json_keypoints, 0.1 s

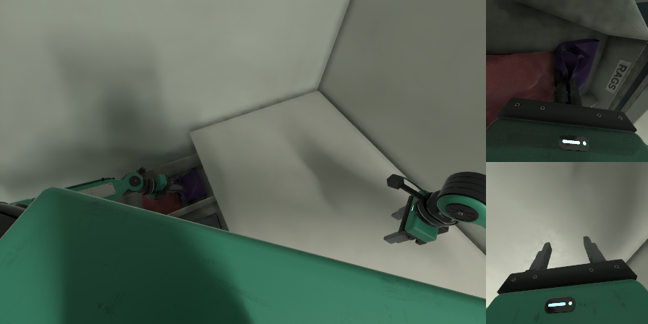R 358 -341 936, 1 0 -100, 93 -37 1, 66. L 418 385 671, 41 -53 -75, 46 -59 67, 5. Base. Head 14 57. Camera 121 17 1481, 52 13 -84, 24 -97 0
{"right": {"points": [357.5, -340.5, 1055.6, 318.5, -324.6, 935.4, 398.0, -356.6, 935.9]}, "left": {"points": [368.9, 448.3, 760.7, 423.4, 377.5, 679.6, 411.8, 392.2, 662.8]}, "base": [0.0, 0.0, 0.000], "head": [0.247, 0.998]}

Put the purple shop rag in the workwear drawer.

{"right": {"points": [357.2, -340.5, 1055.8, 318.4, -324.4, 935.5, 397.8, -356.4, 936.0]}, "left": {"points": [367.9, 447.9, 760.8, 426.3, 372.9, 685.0, 408.4, 395.7, 658.7]}}
